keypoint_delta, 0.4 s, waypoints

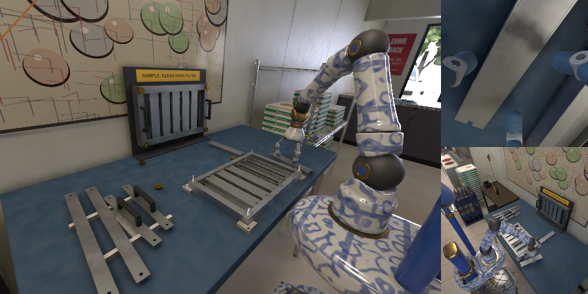R 361 393 871, -1 100 -1, -79 -2 -61, 77, tips 0 -47 147, 40 23 147, -41 23 147. Base. Camera 1301, 3 39 92, 100 -7 0

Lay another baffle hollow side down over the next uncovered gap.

R501521499504499501496499497t500500500i500500500m500500500 B500500500
